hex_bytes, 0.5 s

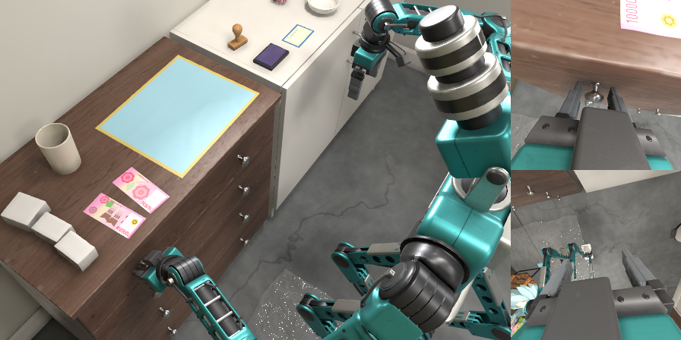R 292 880 927, 0 100 0, 58 0 82, 94. L -253 1087 500, -57 72 40, 58 0 82, 49. Camera 1128, 1 81 59, 100 -1 0

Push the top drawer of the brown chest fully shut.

80080080080080080000062E7FA4497EE7F37F8005
